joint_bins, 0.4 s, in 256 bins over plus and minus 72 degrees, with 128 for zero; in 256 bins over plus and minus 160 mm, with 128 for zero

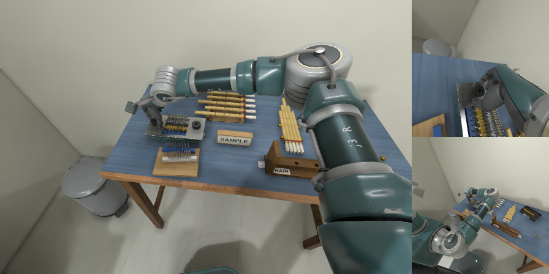R joints 97 17 -108 86 -108 44 -138, 609 104 55, 1 0 -100, 79 61 1, 24, tips 15 19 124, 15 73 125, 6 44 74, -10 41 66, -22 39 59. Torso joints 580. Base. Head -8 50. Camera 131 -13 517, 63 -9 -77, -14 -99 0

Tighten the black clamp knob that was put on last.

129 128 127 128 130 127 126 40 128 130 128 128 125 128 128 128 128 128 128 128 128 128 128 128 128 128 128 128 128
